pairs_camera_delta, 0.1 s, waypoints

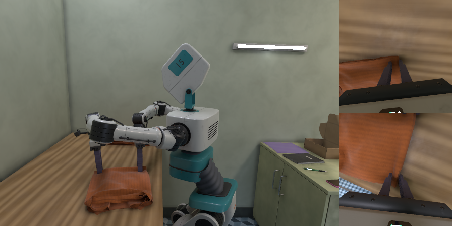R -154 288 1117, 2 100 -1, -22 2 98, 25. L -352 285 1085, 7 99 15, -22 -13 97, 25. Base. Camera 518, 3 -98 -19

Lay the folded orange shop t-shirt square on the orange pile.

R: position x=+0 y=+2 z=+1 rotation rx=+0.2 ry=-0.1 rz=+0.1 grip=-10 | L: position x=+0 y=+1 z=+0 rotation rx=+0.1 ry=+0.0 rz=-0.1 grip=-10 | base forward=+0 left=+0 turn_left=+0.0
